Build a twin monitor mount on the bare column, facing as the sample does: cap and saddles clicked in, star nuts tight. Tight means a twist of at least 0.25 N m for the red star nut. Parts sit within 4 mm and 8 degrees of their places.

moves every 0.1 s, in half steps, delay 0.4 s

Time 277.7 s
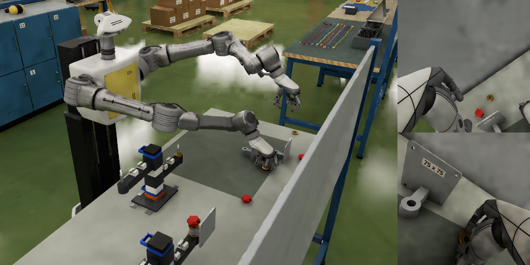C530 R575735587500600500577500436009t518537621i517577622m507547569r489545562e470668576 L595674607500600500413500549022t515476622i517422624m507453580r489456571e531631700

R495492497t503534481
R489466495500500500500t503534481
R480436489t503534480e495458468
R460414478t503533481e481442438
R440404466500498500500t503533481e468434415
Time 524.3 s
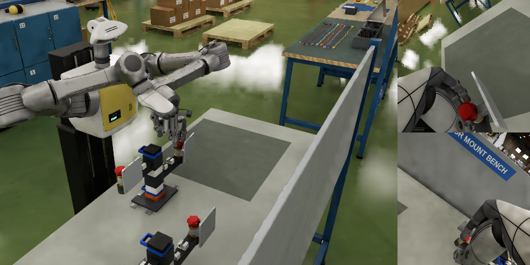C530 R477647504499600500586501450010t515532634i517570635m507547580r489544571e372614486 L482697575494598483471482406032t514475634i527426636m507427635r489453560e520625629

L498500500498498500500t500501500i500500499m499500500
L498500500498496500500i500499500m499500500
L498500500499492498500t500501500m500500499
L498500500496480499500t500501500m501500500
L498500501494468501500t500503500i500498500m501498500
L499500504492448500500t499505500i499494499m500494500r500501503e507494516
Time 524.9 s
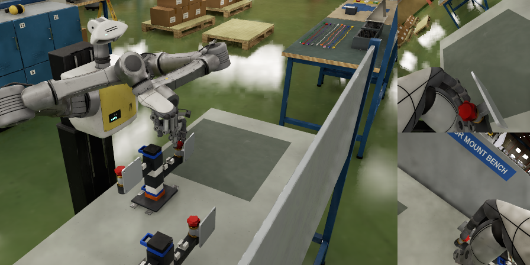C530 R477647504500600500586501450010t515532634i517570635m507547580r489544571e372614486 L482697575494598483471482406034t514475634i527425636m507426635r489453560e520625629

L497500503490428500500t500503500m500494499r500503507
L495498503488414499500i499497500m500496500r500503507e510488529
L495498503488406497500i499500500m500499500r500502506
L495498503492404498500r500501504e507484530
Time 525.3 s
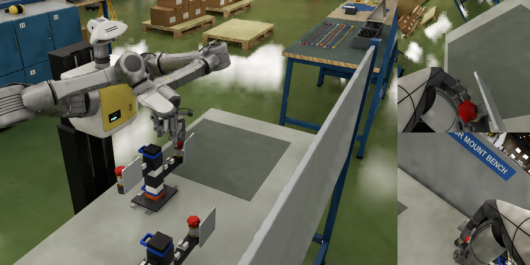C530 R477647504500600500586501450010t515532634i517570635m507547580r489544571e372614486 L482697574498598480489480403039t514478634i527422636m507423636r489453560e521624631

L496498501496404499500i500501500m500501500r500500503
L496496499498402500500
L499498498500402502500e505482532
L500498498499402506500
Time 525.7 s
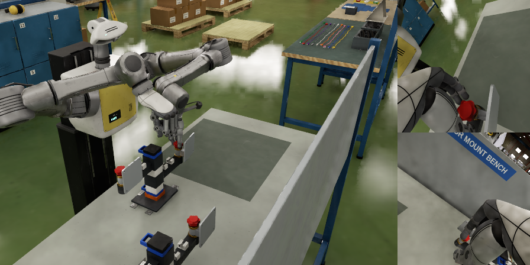C530 R477647504500600500586501450010t515532634i517570635m507547580r489544571e372614486 L482697574513596476543472414046t514480634i526418636m507418635r489456568e522622636

L500498498498402508500e505478542
L502498499497402512500e502472546
L502498499495404513500
L504498501495420511500e496468544
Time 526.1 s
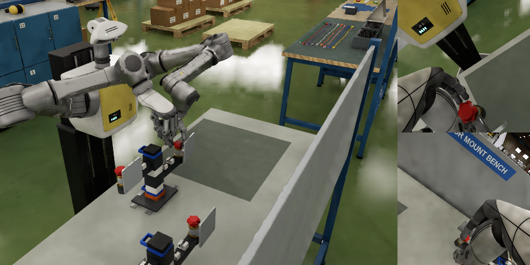C530 R477647504500600500586501450010t515532634i517570635m507547580r489544571e372614486 L482697574528596493592472474045t514480634i526419636m507419635r489456571e523616645

L503498503494442509500
L501498502495468505500
hold
hold
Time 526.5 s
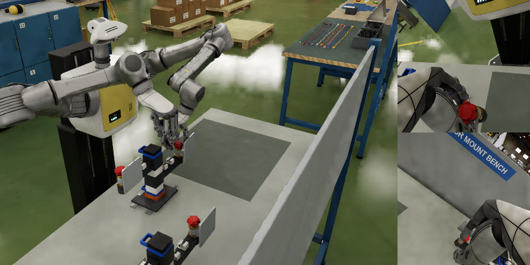C530 R477647504500600500586501450010t515532634i517570635m507547580r489544571e372614486 L482697574520598508591478536045t514480634i526419636m507419635r489456571e523611653

hold
hold
hold
hold
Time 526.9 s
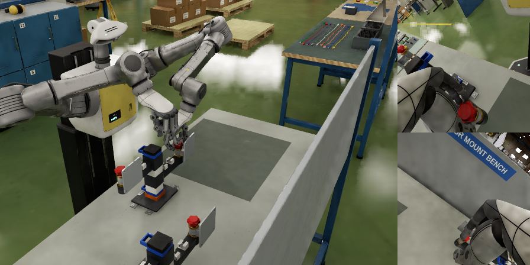C530 R477647504500600500586501450010t515532634i517570635m507547580r489544571e372614486 L482697574514599510578483560045t514480634i526419636m507419635r489456571e522606657

hold
Lt500497500i500504500m500503500
L501498502500502500500t501496500i500505500m500505500
L500498502500504500500t501496500i500505500
L499498504500508500500t501496500i500506500m500505500
L499498504500520498500t500501500i500506500m500505500
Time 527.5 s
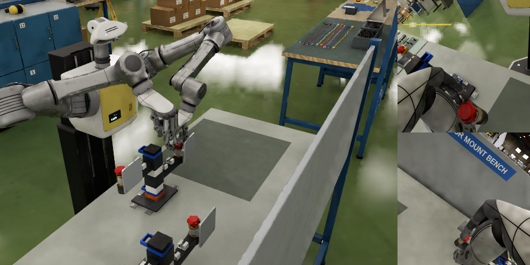C530 R477647504500600500586501450010t515532634i517570635m507547580r489544571e372614486 L482697574514599510578483560044t514480634i526420636m507419635r489456571e522607657

L499498504500536498500i500501500m500505500e512530484
L499500506500560500500t501490498i499506498m500504498r500500499
L499500506500582500500t502479496i498510497m499508497r500500497e517558463
L501500506502598500500t502479495i498511497m499508496
